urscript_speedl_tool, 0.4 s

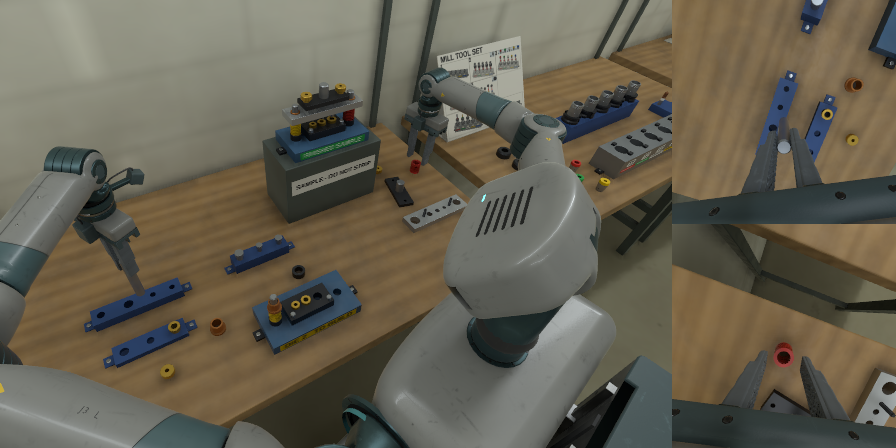R 307 802 1085, 0 100 0, 68 0 -73, 49. L -405 697 524, -1 100 1, 85 1 -53, 19. Base. Camera 862, 3 72 69, 100 -5 0

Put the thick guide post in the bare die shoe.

speedl(in_tool([0.000, 0.000, 0.000, 0.00, 0.00, 0.00]), a=5) # right
rq_move(157) # right
speedl(in_tool([0.141, 0.182, -0.002, 0.00, 0.00, 0.00]), a=5) # left
rq_move(254) # left
set_base([0.000, 0.000, 0.000])
